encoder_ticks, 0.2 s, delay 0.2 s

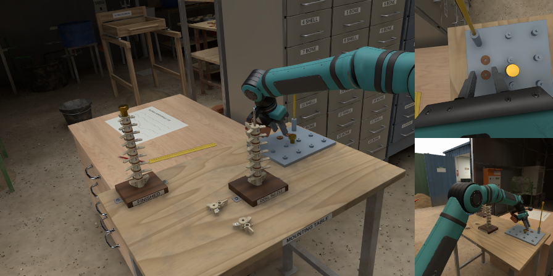R joints 12 35 71 -29 75 -83, 945 -289 45, -8 -46 -88, -98 18 0, 35. Camera 338 740 605, 62 -66 -43, -76 -65 -10
2181,2447,2859,1718,2896,1102,35

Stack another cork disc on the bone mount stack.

2181,2449,2871,1716,2884,1108,35
